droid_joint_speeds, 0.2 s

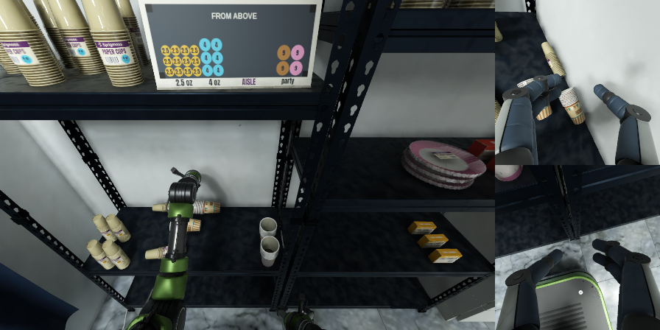R joints -3 -41 125 40 -53 75, 332 -172 578, 52 -12 -84, -18 -98 3, 44, tips 0 -31 145, 12 30 146, -12 31 146. L joints -1 20 103 -3 -52 140, 736 279 832, 56 45 -69, 80 -50 32, 48, tips 0 33 145, 12 -32 147, -12 -32 146. Torso joints 405. Base. Head 0 38. Camera 118 0 1424, 79 0 -62, 0 -100 0

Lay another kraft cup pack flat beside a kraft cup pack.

[0.00, 0.01, -0.09, 0.04, 0.06, -0.06, 0.65, 0.000, 0.000, 0.000, 0.000, 0.000, 0.000, 0.000, 0.000, 0.000, 0.00, -0.04, -0.04, 0.00, 0.08, 0.01, 0.61, 0.000, 0.000, 0.000, 0.000, 0.000, 0.000, 0.000, 0.000, 0.000, -0.090, 0.000, 0.000, 0.00, 0.00, 0.00]
